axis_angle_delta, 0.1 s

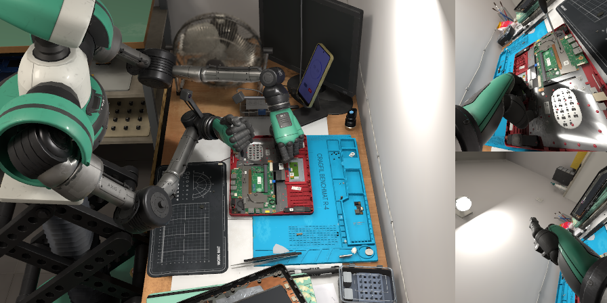R 492 26 223, 94 -2 35, -8 -99 14, 0, tips 54 100 77, 23 46 56, 5 44 53, -13 42 47, -29 40 44. L 547 111 8, 1 -1 -100, -26 97 -1, 1, tips 18 -35 107, 18 -59 108, 6 -43 74, -10 -40 66, -22 -39 60. Base. Camera 439 -1183 1246, -2 73 -68, 100 -3 -6

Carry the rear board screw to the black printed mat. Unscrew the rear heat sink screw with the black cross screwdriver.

right position: 0.0 0.2 -0.3; rotation: -0.01 0.00 1.00 2.0; thumb: 0.1 0.0 0.0; index: 0.0 0.2 -0.1; middle: 0.0 0.2 0.0; ring: 0.0 0.2 -0.1; little: 0.0 0.1 -0.1
left position: -0.1 0.1 -0.6; rotation: 0.80 0.60 -0.02 0.6; gripper: 0.2; thumb: 0.0 0.0 -0.1; index: -0.1 -0.2 0.2; middle: 0.0 0.0 0.0; ring: 0.0 0.0 0.0; little: 0.0 0.0 0.0
base: 0.0 0.0 0.0
